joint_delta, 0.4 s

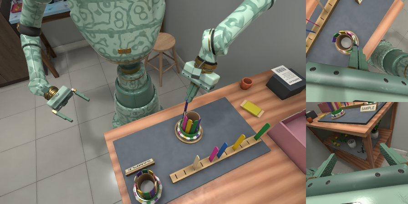R joints -22 41 -7 98 -70 50 -114, 324 -241 847, 50 80 -33, 83 -55 -6, 110. L joints 96 62 -111 118 -116 58 -10, 442 225 995, 24 -31 -92, -80 -60 0, 0. Torso joints 402. Base. Camera 803 70 1495, -59 4 -81, 12 99 -4

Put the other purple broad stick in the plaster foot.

L503484500466536510445500
